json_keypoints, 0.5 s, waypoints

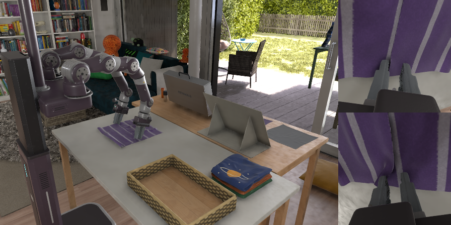R 414 -136 823, -37 -6 -93, 93 -1 -37, 20. L 421 143 822, -39 5 -92, -92 0 39, 20. Base. Camera -389 -1432 1602, 58 72 -38, 78 -63 0
{"right": {"points": [458.8, -128.9, 934.2, 395.8, -135.9, 830.4, 432.9, -136.3, 815.6]}, "left": {"points": [467.4, 136.6, 932.1, 402.4, 142.7, 829.5, 439.1, 142.8, 814.0]}, "base": [0.0, 0.0, 0.000]}

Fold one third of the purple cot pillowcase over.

{"right": {"points": [445.4, -134.1, 938.5, 407.5, -136.9, 823.0, 447.0, -136.9, 816.9]}, "left": {"points": [452.9, 140.3, 937.6, 413.9, 143.1, 822.4, 453.2, 143.0, 816.0]}, "base": [0.1, 0.1, 0.000]}
